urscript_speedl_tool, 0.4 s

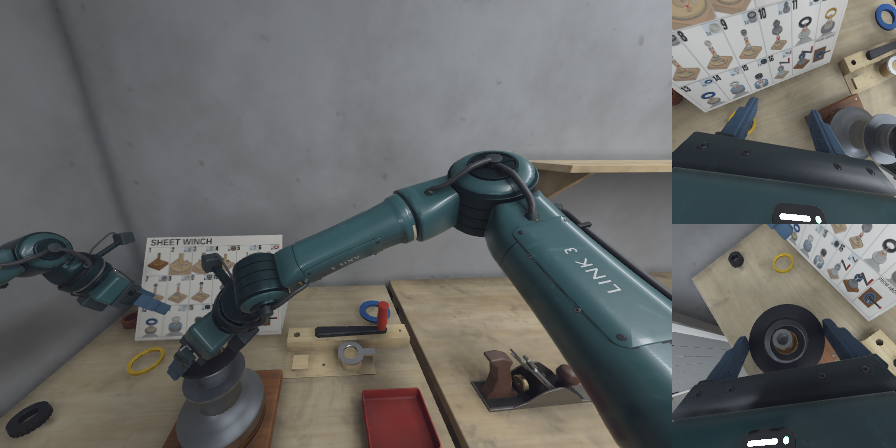R -221 324 297, -60 76 25, 39 0 92, 102. L -409 334 417, 32 82 48, 85 -2 -53, 70. Base. Head -18 19. Camera 541, 0 33 94, 100 0 0

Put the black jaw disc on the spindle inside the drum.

speedl(in_tool([-0.016, 0.000, 0.016, 0.00, 0.00, 0.00]), a=5) # right
rq_move(40) # right
speedl(in_tool([0.000, 0.000, 0.000, 0.00, 0.00, 0.00]), a=5) # left
rq_move(93) # left
set_base([0.000, 0.000, 0.000])
set_head([0.00, 0.00])
